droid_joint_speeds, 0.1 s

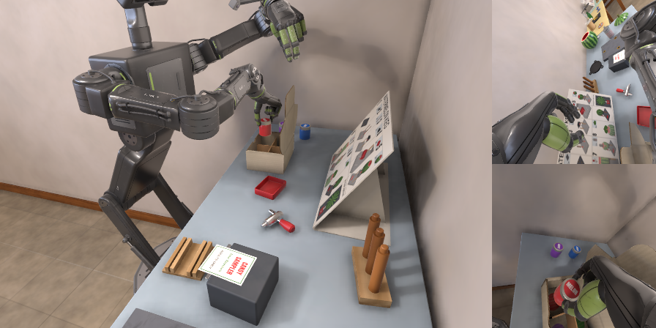R joints 84 -2 -86 98 66 -61 44, 345 214 142, -13 7 -99, 48 88 0, 25, tips 16 19 124, 15 72 125, 7 45 63, -10 43 56, -22 41 51. L joints 115 39 -75 102 90 -78 13, 481 88 405, 28 11 -95, -62 78 -9, 22, tips 15 -28 124, 24 -65 125, 6 -65 125, -10 -40 66, -21 -39 59. Torso joints 448. Base. Camera 778 -726 571, -42 75 -51, 89 46 -5

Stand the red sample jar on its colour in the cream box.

[-0.10, -0.02, -0.25, 0.00, -0.29, 0.13, 0.29, 0.90, 0.000, 0.000, 0.000, 0.000, 0.000, 0.000, 0.000, 0.000, 0.000, 0.000, 0.000, 0.000, 0.000, 0.000, 0.000, 0.01, -0.01, 0.00, -0.01, 0.01, -0.01, 0.00, 0.77, 0.000, 0.000, 0.000, 0.000, 0.000, 0.000, 0.000, 0.000, 0.000, 0.000, 0.000, 0.000, 0.000, 0.000, 0.000, -0.005, 0.000, 0.000, 0.00]
